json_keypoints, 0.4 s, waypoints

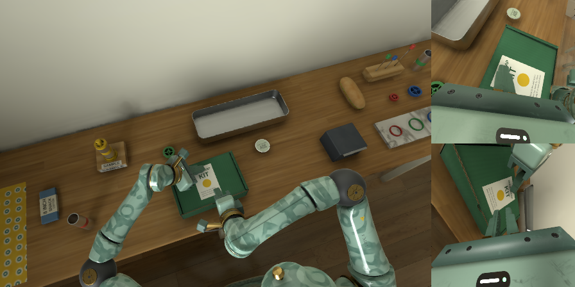R 500 98 137, 76 10 -64, 64 9 77, 13. L 611 135 96, 22 -69 -69, -95 -31 0, 0. Base. Camera 291 159 962, 42 -10 -90, -23 -97 0
{"right": {"points": [408.5, 86.3, 214.5, 489.1, 96.9, 124.7, 510.1, 100.0, 150.0]}, "left": {"points": [583.8, 217.5, 179.0, 601.3, 132.1, 95.9, 620.3, 138.2, 96.0]}, "base": [0.0, 0.0, 0.000]}

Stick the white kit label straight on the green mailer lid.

{"right": {"points": [411.3, 23.9, 239.9, 491.8, 34.3, 150.0, 512.9, 37.4, 175.2]}, "left": {"points": [584.9, 216.5, 175.3, 601.8, 131.7, 91.5, 620.8, 137.9, 91.5]}, "base": [0.1, 0.0, 0.000]}
